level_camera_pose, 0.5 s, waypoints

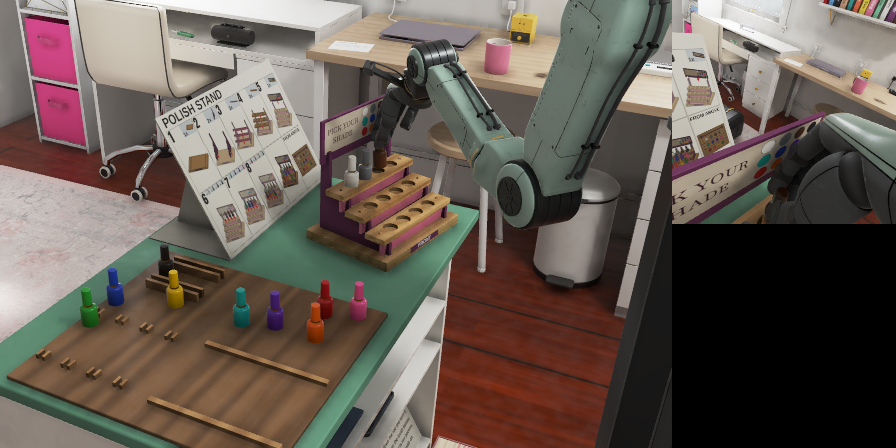R 103 612 1473, -32 94 10, 16 -5 99, 6, tips 19 43 148, 30 68 150, 7 69 150, -13 51 68. Base. Camera 803, 1 48 88, 100 -2 0
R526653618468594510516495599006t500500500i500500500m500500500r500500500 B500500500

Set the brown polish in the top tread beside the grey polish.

R526654618462592511516494599000t501511497i499493498m500495498
